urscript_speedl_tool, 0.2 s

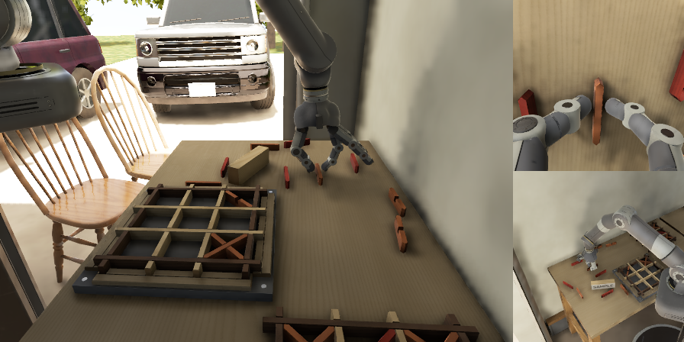R 156 363 773, 9 100 0, 99 -9 -5, 16, tips 0 -21 176, 30 125 157, 0 18 178, -30 124 157. Base. Camera 396, -1 44 90, 100 3 0

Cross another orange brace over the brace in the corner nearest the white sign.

speedl(in_tool([0.003, -0.001, 0.024, 0.00, 0.00, 0.00]), a=5)
rq_move(242)
set_thumb([0.000, 0.025, 0.004])
set_index([0.000, 0.000, 0.000])
set_middle([0.000, -0.021, 0.000])
set_ring([0.000, 0.000, 0.000])
set_base([0.000, 0.000, 0.00])
